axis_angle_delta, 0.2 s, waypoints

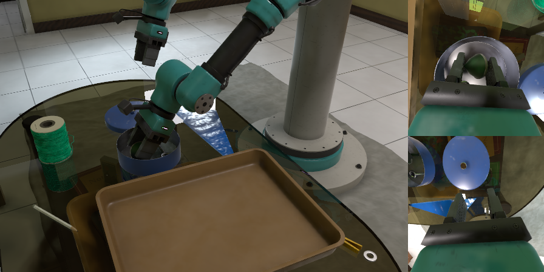R 607 -253 152, 40 -2 -92, -27 -96 -10, 44. L 817 -55 43, 52 -22 -83, -37 -93 2, 44. Camera 1299 557 592, -63 -54 -56, -65 76 0

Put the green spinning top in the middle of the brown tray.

left position: -0.1 0.0 0.0; rotation: -0.25 -0.95 0.16 0.1; gripper: 3.4
